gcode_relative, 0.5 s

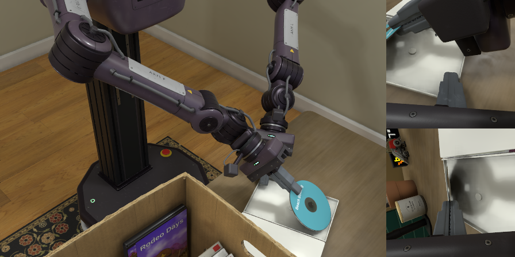R 666 -79 64, 79 23 -57, -55 -16 -82, 0. L 576 -65 17, 41 -70 -58, -86 -50 -1, 0. Camera 1002 -741 828, -54 55 -64, 71 70 0

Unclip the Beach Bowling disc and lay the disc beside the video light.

T1 G91 G1 X-1.4 Y-6.6 Z17.7 A0.0 B0.0 C0.0 S0.0
T2 G91 G1 X0.4 Y-1.4 Z1.9
